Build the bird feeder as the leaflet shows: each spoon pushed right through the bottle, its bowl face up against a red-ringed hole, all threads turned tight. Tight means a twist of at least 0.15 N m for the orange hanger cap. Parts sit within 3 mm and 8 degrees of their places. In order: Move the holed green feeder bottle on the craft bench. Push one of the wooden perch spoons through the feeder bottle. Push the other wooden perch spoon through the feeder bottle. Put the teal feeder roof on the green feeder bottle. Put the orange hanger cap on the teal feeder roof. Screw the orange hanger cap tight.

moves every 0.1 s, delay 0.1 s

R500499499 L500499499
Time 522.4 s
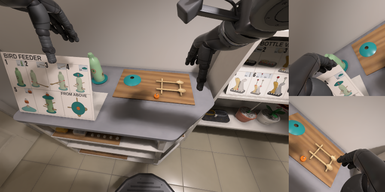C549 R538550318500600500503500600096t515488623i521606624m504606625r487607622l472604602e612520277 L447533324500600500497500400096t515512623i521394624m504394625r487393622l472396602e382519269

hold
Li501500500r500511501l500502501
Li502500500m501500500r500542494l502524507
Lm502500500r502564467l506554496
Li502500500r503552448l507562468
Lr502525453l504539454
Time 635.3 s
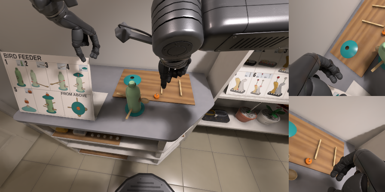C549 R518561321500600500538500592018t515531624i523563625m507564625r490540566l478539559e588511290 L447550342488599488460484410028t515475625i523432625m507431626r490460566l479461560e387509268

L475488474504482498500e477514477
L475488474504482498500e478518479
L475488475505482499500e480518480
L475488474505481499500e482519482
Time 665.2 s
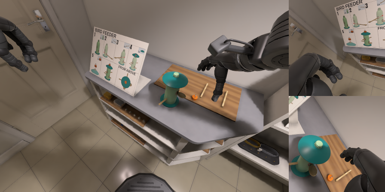C549 R554564322496600504503496600096t515475616i521618617m504619618r487619614l472615594e627530263 L421540316500600500523500403028t515475625i523432625m507431626r490460566l479461560e370525249

hold
hold
hold
Rt500501500i500499501
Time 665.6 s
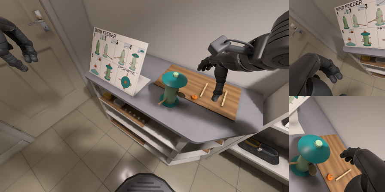C549 R554564322496600505503496600096t515475616i521618617m504619618r487619614l472615594e627530263 L421540316500600500523500403028t515475625i523432625m507431626r490460566l479461560e370525249

Rt500504503i501496504m501497502r500489504l500497502
Rt502507505i502492506m502493505r500449499l501475511
Rt503510506i503490505m502490506r501429476l505438503
Rt501509505i502490505m502490506r502437452l507429474
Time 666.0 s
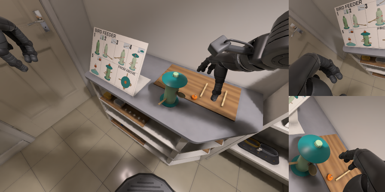C549 R554564322496600505503496600096t516480619i522613621m505615621r487587618l473600604e627530263 L421540316500600500523500403028t515475625i523432625m507431626r490460566l479461560e370525249

Rt499507503i501495502m501494503r502469457l506452454
Rt498503501i500498501l502484464
Rr501499494l500499483
Rt500501500i500496501m500498500r500500495l500500495
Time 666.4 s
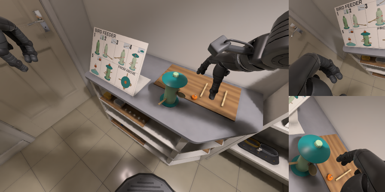C549 R554564322496600505503496600096t515487623i524606624m506607625r490540571l478539563e627530263 L421540317500600500523500403028t515475625i523432625m507431626r490460566l479461560e370525249

R505500505500497500500t500507501i500489501m500493500
R511502512500492499500t500512502i500485501m500488500
R517505520500487499500t500515501i500487500m500488500
R520506524499484499500t500511501i500488500m500488500r500500499
